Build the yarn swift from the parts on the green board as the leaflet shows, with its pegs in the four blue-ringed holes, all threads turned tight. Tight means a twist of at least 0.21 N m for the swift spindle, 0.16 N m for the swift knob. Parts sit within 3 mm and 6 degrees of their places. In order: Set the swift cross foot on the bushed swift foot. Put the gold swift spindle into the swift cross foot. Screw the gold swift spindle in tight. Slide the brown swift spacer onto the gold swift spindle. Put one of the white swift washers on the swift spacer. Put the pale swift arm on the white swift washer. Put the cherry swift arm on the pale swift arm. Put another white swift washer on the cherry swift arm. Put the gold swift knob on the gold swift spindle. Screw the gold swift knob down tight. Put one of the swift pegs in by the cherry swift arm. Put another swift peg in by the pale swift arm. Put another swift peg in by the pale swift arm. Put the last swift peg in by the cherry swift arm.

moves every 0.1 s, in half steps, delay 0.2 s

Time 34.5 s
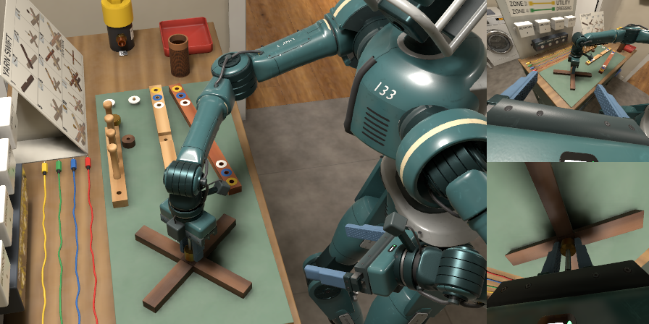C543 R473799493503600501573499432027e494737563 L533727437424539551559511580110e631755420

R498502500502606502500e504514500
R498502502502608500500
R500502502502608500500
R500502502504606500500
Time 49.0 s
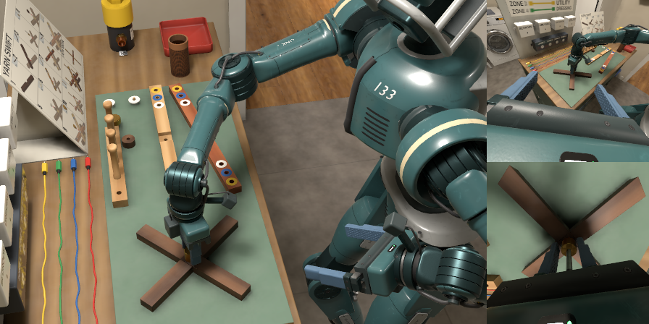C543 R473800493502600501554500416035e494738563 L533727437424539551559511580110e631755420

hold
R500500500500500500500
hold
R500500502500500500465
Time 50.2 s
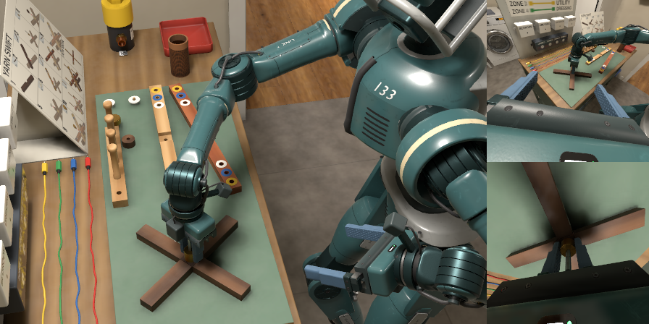C543 R473800493503600501567499426027e494738564 L533727437424539551559511580110e631755420

R498502502502606500500
R498502502504606500500
R498502502504606500500
R500502502504608500500
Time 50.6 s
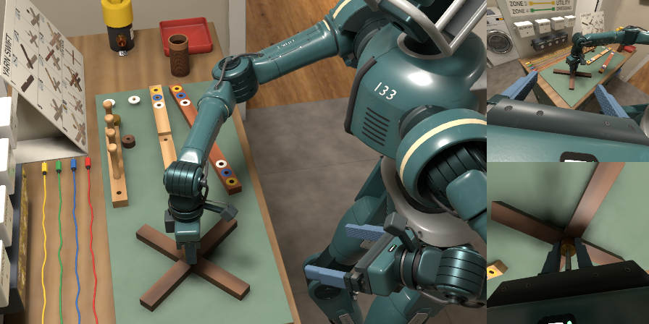C543 R473800493503600500497500400027e494739564 L533727437424539551559511580110e631755420

R500502504504608500500e506516497
R502502504504608500500
R502502504504608498500
R502502502504606498500
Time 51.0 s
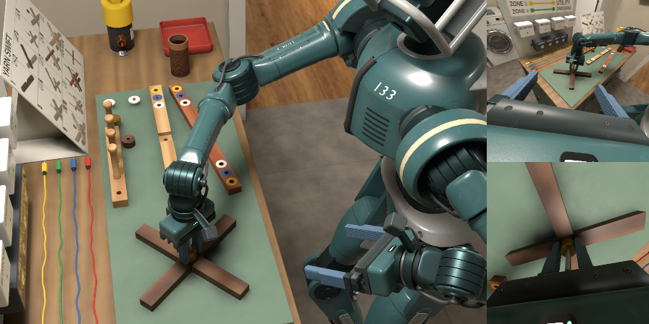C543 R472800493502600499428501431027e495742564 L533727437424539551559511580110e631755420

R502502502504606498500
R504502502504606498500
R504502502504606498500
R504502502504606498500
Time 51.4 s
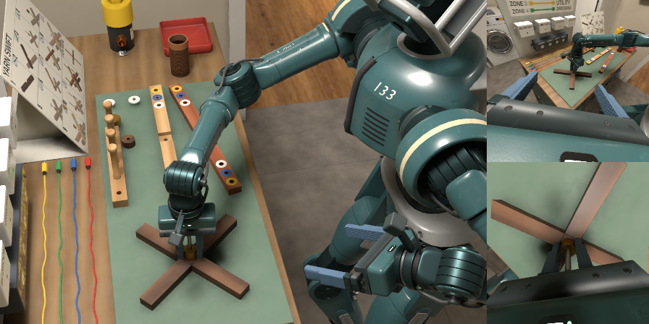C543 R472800493501600499400501502027e496744564 L533727437424539551559511580110e631755420

R504502502504606498500
R506502499502608498500e509518493
R506500499502608498500
R506500499502606498500
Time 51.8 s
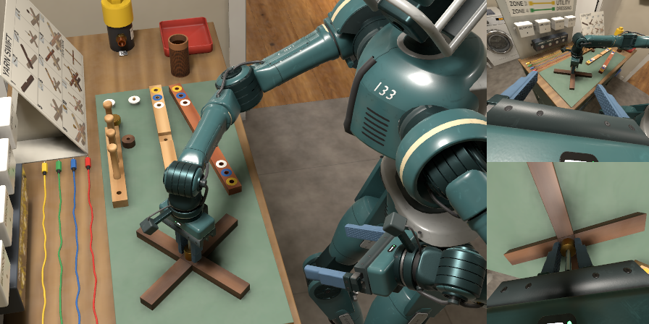C543 R472800493501600500430501571027e496746563 L533727437424539551559511580110e631755420

R504500500502606498500
R502500498502608498500
R502500498502606498500
R500500500502608498500e513520489
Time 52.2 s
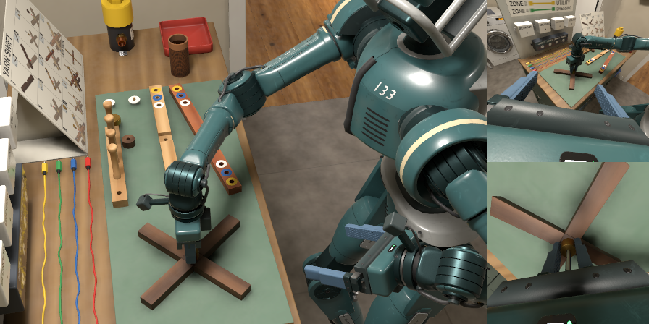C543 R472800493501600500500500600027e498749563 L533727437424539551559511580110e631755420

R500500500502608498500
R500500498502606500500
R500500498504606500500
R500500498502606498500
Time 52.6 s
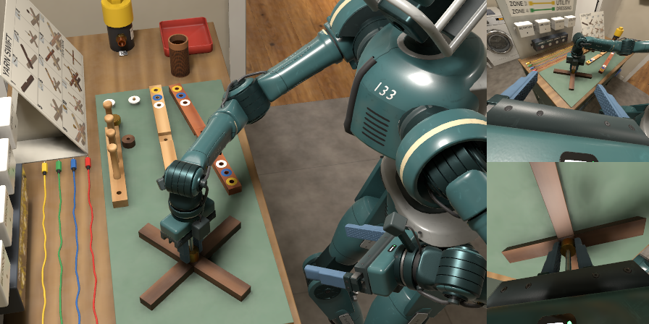C543 R473800493502600500570499571027e500753561 L533727437424539551559511580110e631755420

R500500500502608498500
R498500500502584500500
R500500500502542500500
hold
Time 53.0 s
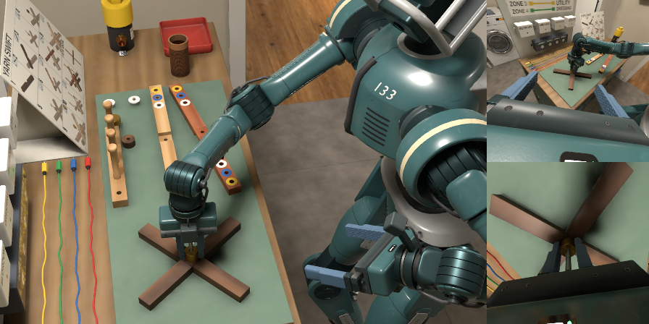C543 R473800493502600500600498501027e503756560 L533727437424539551559511580110e631755420

hold
R500500500500500498510
R500500500500500498508
hold
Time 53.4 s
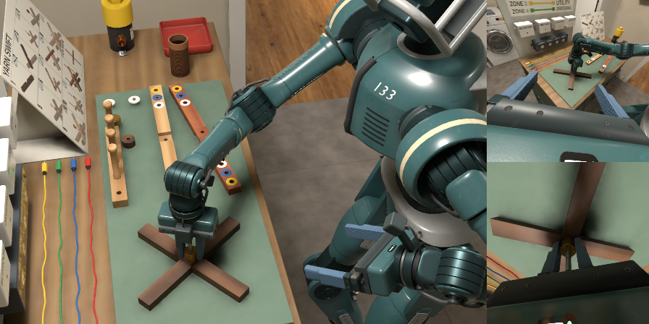C543 R473800493502600501598498483027e503757559 L533727437424539551559511580110e631755420

hold
R500500500500492500500
R500500500500456500500
R498500500500416500500
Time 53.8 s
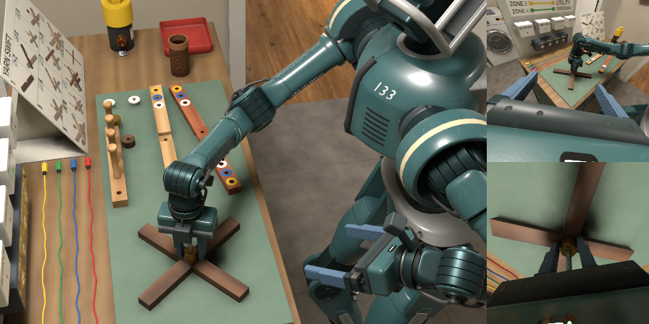C543 R473800493503600501598498483035e503757559 L533727437424539551559511580110e631755420

R500500500500396500500
R500500500498394500500
R500500500498394500500e492490505
R500500500498394500500
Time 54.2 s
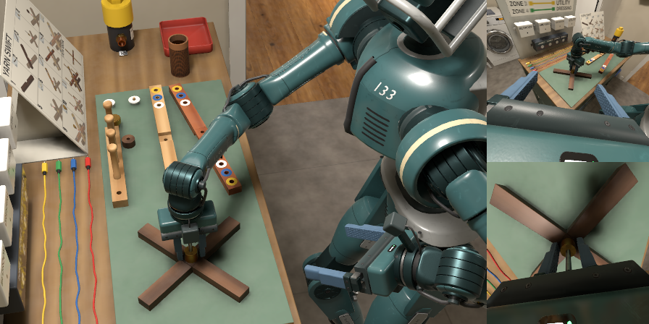C543 R472800493502600501595497532035e501754560 L533727437424539551559511580110e631755420

R502500500498394500500
R500500500500394500500
R500498500500392498500
R500500500500394498500
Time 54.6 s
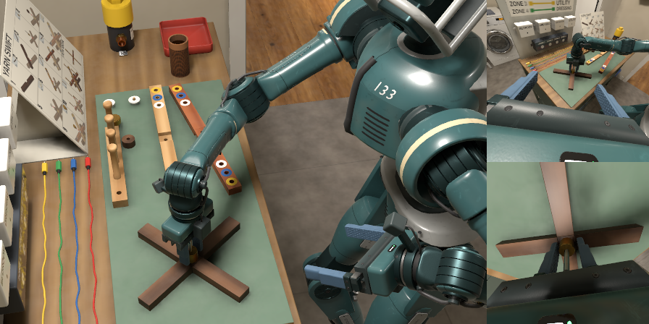C543 R473801493502600501545498589035e500751562 L533727437424539551559511580110e631754421

R498500500498394500500
R500500500498392500500
R500500500498394498500e494490503
R500500500498392498500
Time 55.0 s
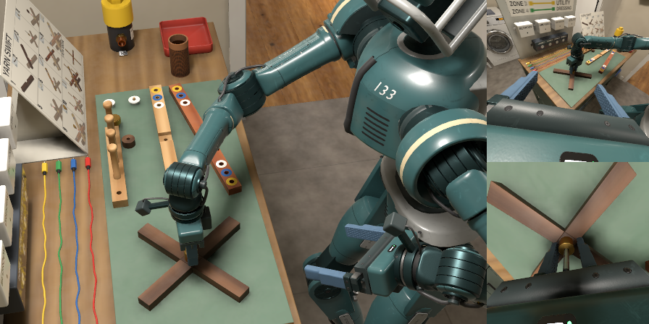C543 R472800493502600501470500595035e498748562 L533727437424539551559511580110e631754421

R500500500498392500500
R500498500498394500500
R500500500500394498500
R500500500500394500500
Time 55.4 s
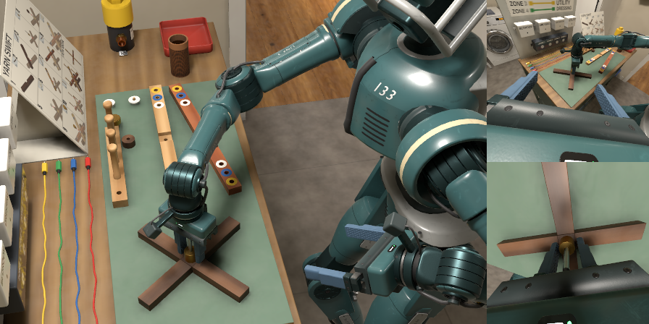C543 R472800493502600501411502546035e496745563 L533727437424539551559511580110e631755420

R500500500498394500500
R500500500498394498500e498496502
R500500500498392498500
R500500500498392500500
